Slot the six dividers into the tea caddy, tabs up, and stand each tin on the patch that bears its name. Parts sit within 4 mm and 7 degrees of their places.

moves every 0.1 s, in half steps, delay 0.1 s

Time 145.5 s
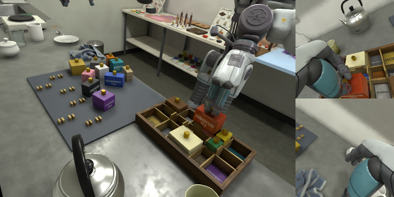C534 R412542523500600501424501435119t521486652i530630654m506630655e496531622 L555578364498600498546503588006t521456653i534430655m509429654e677507350

L500536500
L500538500
L499534502e494508498
L499524502
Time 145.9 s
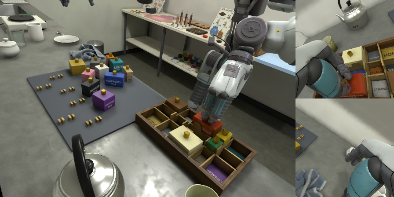C534 R412542523500600501424501435119t521486652i530630654m506630655e496531622 L555585364498600498547503588006t521456653i534430655m509429654e676511351

L500512500
L501502498
hold
hold
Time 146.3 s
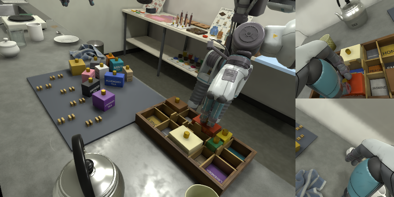C534 R412542523500600501424501435119t521486652i530630654m506630655e496531622 L555588364498600498547503588006t521456653i534430655m509429654e675511350

L500500500500498500500t501493498i499505498m500502499
Lt500498500i500502500m500501500
Lt500501500i500499500m500499500
hold
Lt500501500i500499500m500499500
